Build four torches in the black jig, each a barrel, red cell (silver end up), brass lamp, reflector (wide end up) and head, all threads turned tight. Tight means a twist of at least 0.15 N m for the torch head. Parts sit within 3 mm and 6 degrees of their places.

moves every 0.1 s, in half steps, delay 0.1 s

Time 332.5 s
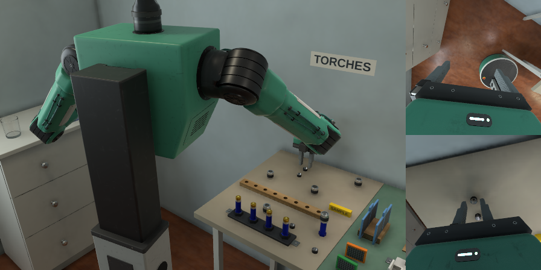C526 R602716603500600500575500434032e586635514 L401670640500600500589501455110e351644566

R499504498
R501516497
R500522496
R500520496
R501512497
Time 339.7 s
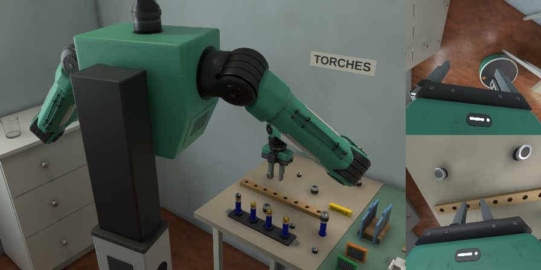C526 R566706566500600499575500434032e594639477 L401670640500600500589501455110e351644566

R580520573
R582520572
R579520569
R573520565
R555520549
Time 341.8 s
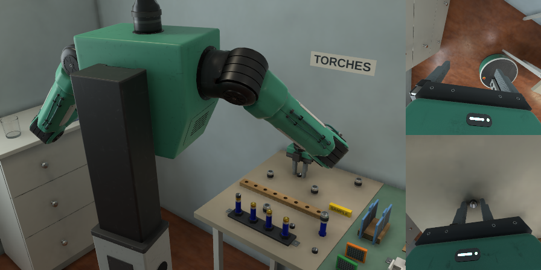C526 R593721591500600500575500434022e588640502 L401670640500600500589501455110e351644566

hold
hold
R495492493e506494498
R489482485
R475472465
R456468441
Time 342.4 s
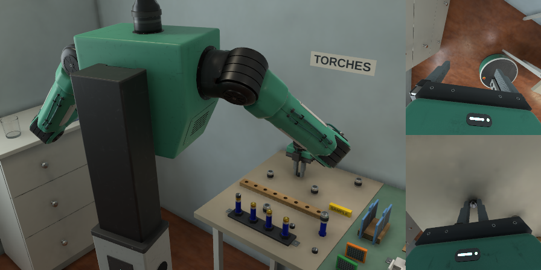C526 R593719590500600500575500434018e589639500 L401670640500600500589501455110e351644566

R443468420
R436468414
R433470413
R433472413e516490430
R433474413e516488435
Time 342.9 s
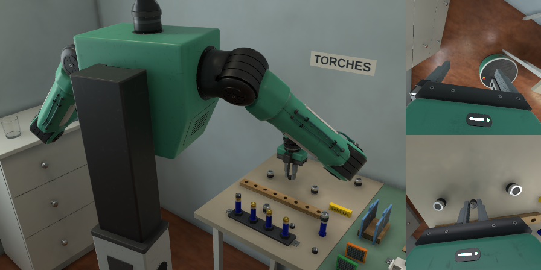C526 R576710569501600500575500434018e595638477 L401670640500600500589501455110e351644566

R433474411
R433474413
R433472413
R433472413
R435472412
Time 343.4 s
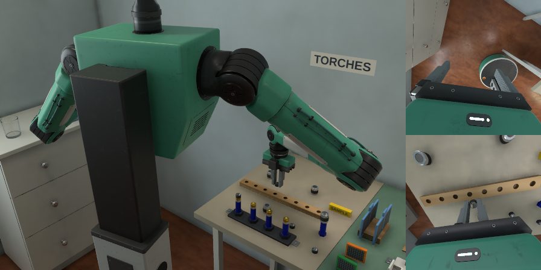C526 R559703547500600500575500434018e597635461 L401670640500600500589501455110e351644566

R433474413
R433474411
R437478416e498488460
R441480421e498490464
R451488436
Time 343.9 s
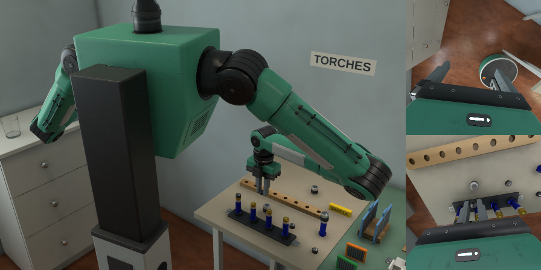C526 R543697527500600500575500434018e597633451 L401670640500600500589501455110e351644566

R467500457
R482506477
R494508490
R499506498
hold
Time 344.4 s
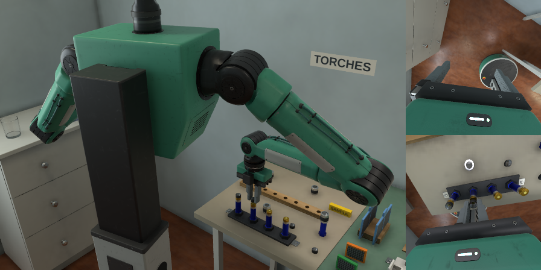C526 R536697517500600500575500434018e595633446 L401670640500600500589501455110e351644567

hold
hold
R499500498
R499504498
R499506498
R499506498
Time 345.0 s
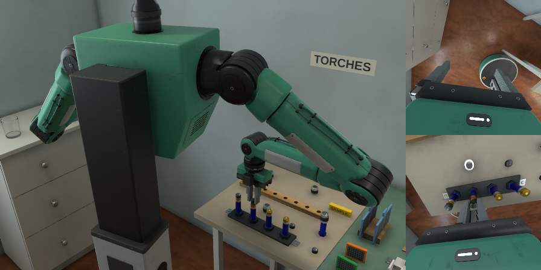C526 R536698517500600500575500434018e595634446 L401670640500600500589501455110e351644567

R499506498
R499506498
R501506497
hold
hold
